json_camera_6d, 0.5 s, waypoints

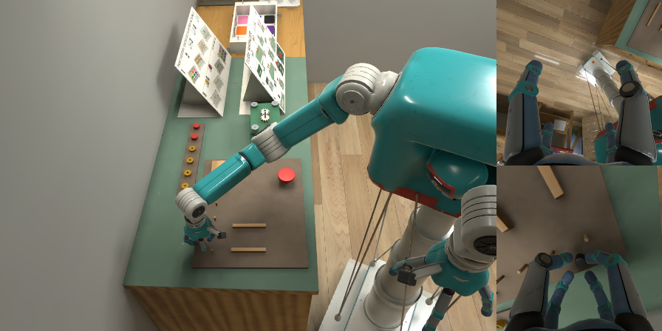R -146 238 1275, 5 62 78, -96 25 -13, 29, tips 0 -21 123, 21 0 123, 0 21 123, -21 0 123. L 313 204 662, 6 63 77, -87 -34 35, 126, tips 0 73 123, 73 0 123, 0 -73 123, -73 0 123. Base. Camera 1165, -6 -63 -77
{"right": {"position": [-0.146, 0.238, 1.275], "rotation": [0.278, 0.743, -0.610, -0.959, 0.249, -0.134], "gripper": 0.029, "thumb": [0.000, -0.021, 0.123], "index": [0.021, 0.000, 0.123], "middle": [0.000, 0.021, 0.123], "ring": [-0.021, 0.000, 0.123]}, "left": {"position": [0.313, 0.204, 0.662], "rotation": [-0.483, 0.695, -0.533, -0.874, -0.341, 0.347], "gripper": 0.126, "thumb": [0.000, 0.073, 0.123], "index": [0.073, 0.000, 0.123], "middle": [0.000, -0.073, 0.123], "ring": [-0.073, 0.000, 0.123]}, "base": [0.000, 0.000, 0.000]}

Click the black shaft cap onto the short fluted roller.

{"right": {"position": [-0.146, 0.246, 1.285], "rotation": [0.277, 0.742, -0.610, -0.959, 0.248, -0.135], "gripper": 0.029, "thumb": [0.000, -0.022, 0.123], "index": [0.021, 0.000, 0.123], "middle": [0.000, 0.021, 0.123], "ring": [-0.022, 0.000, 0.123]}, "left": {"position": [0.313, 0.204, 0.662], "rotation": [-0.483, 0.694, -0.534, -0.874, -0.341, 0.347], "gripper": 0.126, "thumb": [0.000, 0.073, 0.123], "index": [0.073, 0.000, 0.123], "middle": [0.000, -0.073, 0.123], "ring": [-0.073, 0.000, 0.123]}, "base": [0.000, 0.000, 0.000]}
